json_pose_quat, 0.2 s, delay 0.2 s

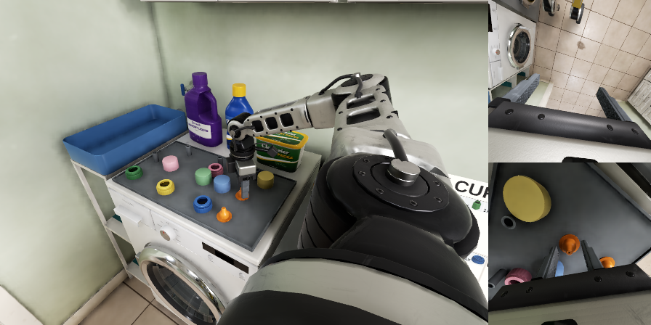R 334 -570 38, 0 0 -100, -67 75 0, 44. L 379 140 451, 0 0 -100, 0 100 0, 110. Base. Head -63 34. Camera 80 -79 514, 37 -74 -56, -89 -45 0
{"right": {"position": [0.334, -0.570, 0.038], "rotation": [0.000, 0.356, -0.934, -0.001], "gripper": 0.044}, "left": {"position": [0.379, 0.140, 0.451], "rotation": [0.001, 0.000, 1.000, 0.000], "gripper": 0.110}, "base": [0.000, 0.000, 0.000], "head": [-1.101, 0.600]}

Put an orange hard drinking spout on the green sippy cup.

{"right": {"position": [0.334, -0.569, 0.025], "rotation": [-0.001, 0.359, -0.933, -0.001]}}
